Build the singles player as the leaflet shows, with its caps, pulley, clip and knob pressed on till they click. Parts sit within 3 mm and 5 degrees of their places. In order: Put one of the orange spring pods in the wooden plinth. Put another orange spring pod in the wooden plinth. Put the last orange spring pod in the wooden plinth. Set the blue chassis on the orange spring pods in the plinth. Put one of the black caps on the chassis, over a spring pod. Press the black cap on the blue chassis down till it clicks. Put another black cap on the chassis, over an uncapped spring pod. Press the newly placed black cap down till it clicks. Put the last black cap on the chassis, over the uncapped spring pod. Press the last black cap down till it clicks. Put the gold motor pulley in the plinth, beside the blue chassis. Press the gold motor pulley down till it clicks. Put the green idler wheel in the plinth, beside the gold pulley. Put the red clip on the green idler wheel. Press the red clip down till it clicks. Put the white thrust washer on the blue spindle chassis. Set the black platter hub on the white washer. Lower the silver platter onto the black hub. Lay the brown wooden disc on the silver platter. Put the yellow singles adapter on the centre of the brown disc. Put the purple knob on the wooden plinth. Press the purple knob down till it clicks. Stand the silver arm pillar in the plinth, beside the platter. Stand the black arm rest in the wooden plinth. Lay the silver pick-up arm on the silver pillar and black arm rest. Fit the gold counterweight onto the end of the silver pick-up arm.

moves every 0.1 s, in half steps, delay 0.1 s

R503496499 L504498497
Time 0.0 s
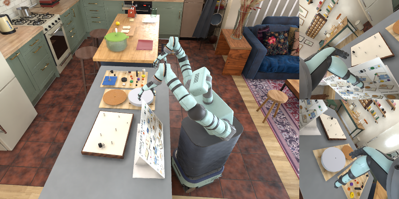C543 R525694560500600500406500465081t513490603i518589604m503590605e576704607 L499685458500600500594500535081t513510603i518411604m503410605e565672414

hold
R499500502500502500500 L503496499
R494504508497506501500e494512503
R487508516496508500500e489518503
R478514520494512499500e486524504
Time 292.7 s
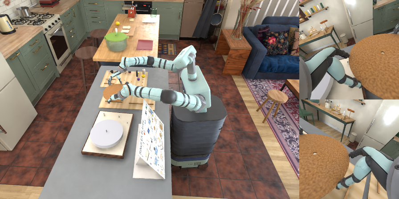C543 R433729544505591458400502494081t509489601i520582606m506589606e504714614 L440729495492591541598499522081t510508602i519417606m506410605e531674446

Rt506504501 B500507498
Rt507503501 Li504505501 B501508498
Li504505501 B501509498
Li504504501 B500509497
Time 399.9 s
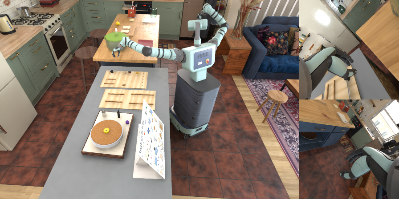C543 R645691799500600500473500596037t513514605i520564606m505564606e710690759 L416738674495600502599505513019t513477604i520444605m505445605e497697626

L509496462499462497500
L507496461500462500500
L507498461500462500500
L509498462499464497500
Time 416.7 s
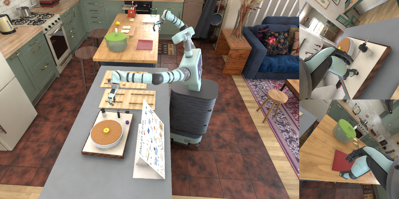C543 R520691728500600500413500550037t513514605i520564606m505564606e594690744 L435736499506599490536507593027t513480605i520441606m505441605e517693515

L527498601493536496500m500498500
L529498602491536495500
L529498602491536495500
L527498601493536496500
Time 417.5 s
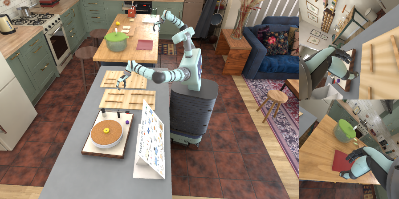C543 R520691728500600500413500550037t513514605i520564606m505564606e594690744 L446736543500597474580515558037t513486604i520436606m505436605e519688515

L527500601493536496500
L527498601491536495500
L528498599491536495500
L528498599493536496500
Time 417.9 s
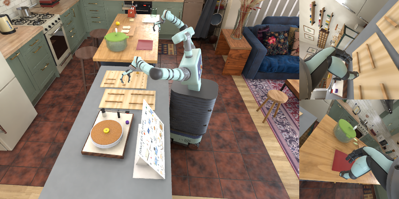C543 R520692728500600500413500550037t513514605i520564606m505564606e594690744 L452736565495595468593516533037t513486604i520436606m505436605e514686522

L528498599493536496500
L528498599493538496500e475486559
L528500599493538496500
L529498598493536496500
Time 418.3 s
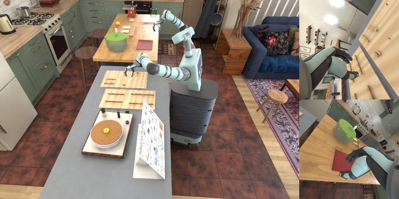C543 R520692728500600500413500550037t513514605i520564606m505564606e594690744 L458736587488593464599515505037t513486604i520436606m505436605e509682534

L528498597492536498500
L528498597492536498500
L528500597493536496500
L528500597493536496500
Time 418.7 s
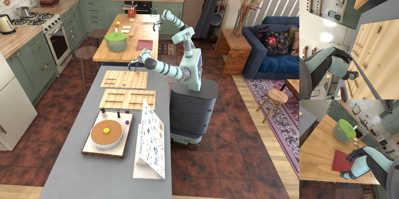C543 R520692728500600500413500550037t513514605i520564606m505564606e594690744 L463736610479590462596512477037t513486604i520436606m505436605e504680548

L528506597493536496500
L527514594493536496500
L525532584493536496500
L520550572492536498500
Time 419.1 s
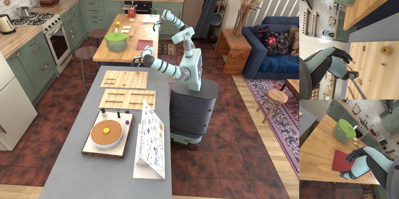C543 R520692728500600500413500550037t513514605i520564606m505564606e594690744 L469738631472588463587507451037t513486604i520436606m505436605e501682563

L514562551494532499500
L509564530496528498500
L507558513496524498500
L504548502496518498500
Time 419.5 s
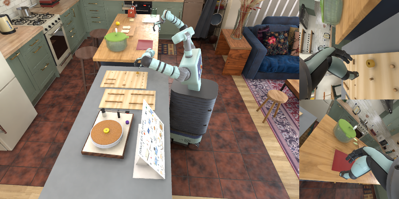C543 R520692728500600500413500550037t513514605i520564606m505564606e594690744 L472751644464587465572502431037t513486604i520435606m505436605e497692571

L501534498498512499500
L501522498
L501510498
hold
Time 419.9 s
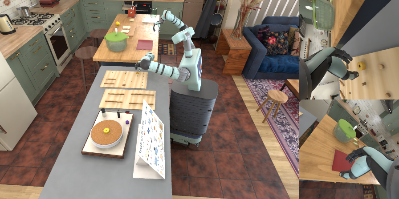C543 R520692728500600500413500550037t513514605i520564606m505564606e594690744 L472759645462586467565500424037t513486604i520435606m505436605e495698571

L502498496
L502498496
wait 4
L500496496
hold
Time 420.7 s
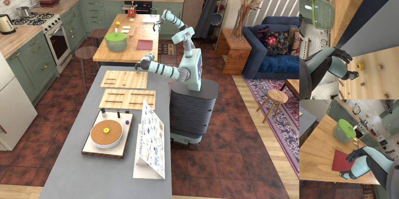C543 R520692728500600500413500550037t513514605i520564606m505564606e594690744 L472760645462586467565500424037t513486604i520435606m505436605e495698571

L500498496
hold
hold
hold
L501504498
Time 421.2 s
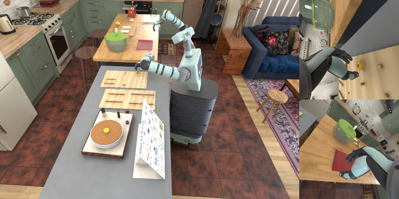C543 R520692728500600500413500550037t513514605i520564606m505564606e594690744 L472760644462586467565500424037t513486604i520435606m505436605e495698570

L501512498
L501520498
L501524498503500499500
L502518496
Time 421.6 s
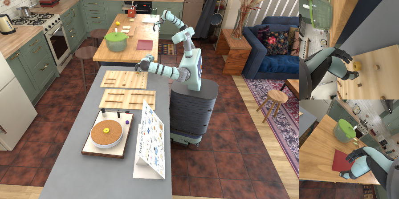C543 R520692728500600500413500550037t513514605i520564606m505564606e594690744 L472764645462586467565500424037t513486604i520435606m505436605e494700571

L502510496500500500500
hold
hold
Lt500497500i500504500m500503500
L501500498t500494500i500506500m500505500
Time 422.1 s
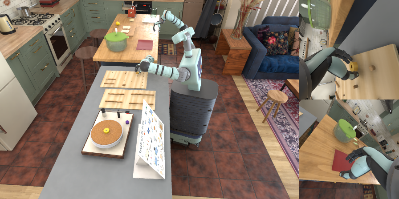C543 R520692728500600500413500550037t513514605i520564606m505564606e594690744 L472766645462587467565500424037t513486604i520436606m505436605e494702571

Lm500505500
L502502496t500495500i500507500m500505500
Lt500501500i500507499m500505500
Li500508499m500505500
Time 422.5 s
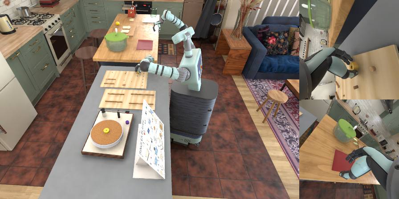C543 R520692728500600500413500550037t513514605i520564606m505564606e594690744 L472766645462587468565501424029t513481605i520437606m505441605e494702571

Li500509499m500503500
Lm500500499
Li500508499
Li500509499m500499500
hold
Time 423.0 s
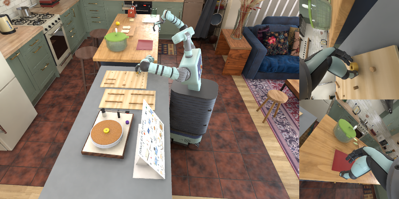C543 R520692728500600500413500550037t513514605i520564606m505564606e594690744 L472766645462587468565501424028t513483605i520440606m505444605e494702571

Li500508499
Li500509499
Li500509499
Li500510499
Li500511499
Li500512498
